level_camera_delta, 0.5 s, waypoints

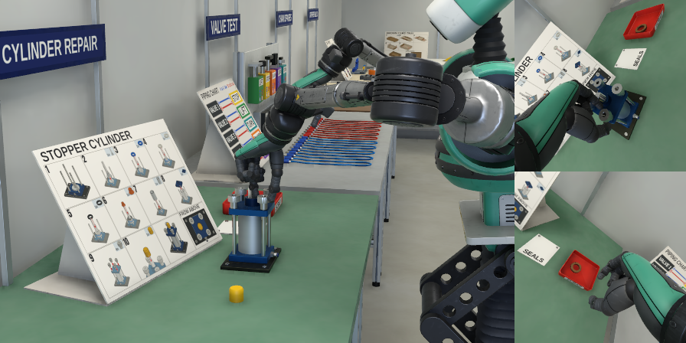R 116 294 1869, 0 100 0, -98 0 21, 22, tips 15 22 124, 15 73 126, 7 44 74, -10 40 66, -21 39 59. L 13 372 1460, 1 100 0, 67 -1 -74, 16, tips 15 -25 124, 15 -69 126, 6 -43 71, -10 -40 62, -22 -40 56. Base. Camera 525, 0 22 98, 100 0 0

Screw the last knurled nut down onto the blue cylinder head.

R500500500t500500500i500499500m500500500r500500499l500501499 L499500501500378501499t500500500i500500500m500500503r500500503l500500503 B500500500
